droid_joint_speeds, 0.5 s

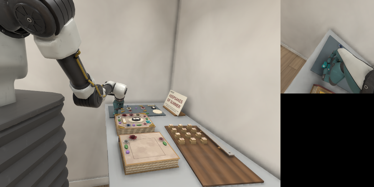R joints 37 -2 55 12 -58 -24, 632 -174 17, 0 0 -100, 93 36 0, 12, tips 18 28 107, 18 64 108, 6 45 63, -10 41 57, -22 42 51. Torso joints 462. Base. Camera -314 -436 398, 97 10 -23, 12 -99 5

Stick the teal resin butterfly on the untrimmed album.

[-0.11, 0.20, 0.50, 0.32, -0.47, -0.26, 1.00, -0.001, -0.004, 0.001, 0.000, 0.005, 0.002, 0.000, 0.000, 0.000, 0.001, 0.003, -0.002, 0.000, 0.000, 0.000, 0.000, 0.000, 0.000, 0.000]
